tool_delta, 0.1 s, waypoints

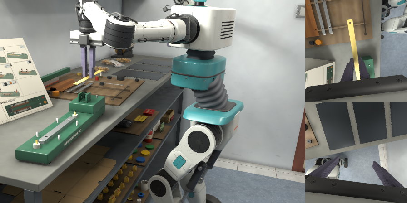R 151 230 1901, 0 100 0, 61 0 80, 128. L -238 285 1207, 0 100 0, 98 0 -21, 17. Base. Camera 428, 2 30 95, 100 -5 0

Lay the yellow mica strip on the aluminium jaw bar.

R500500500500500500500 L397511485499499500483 B500500500
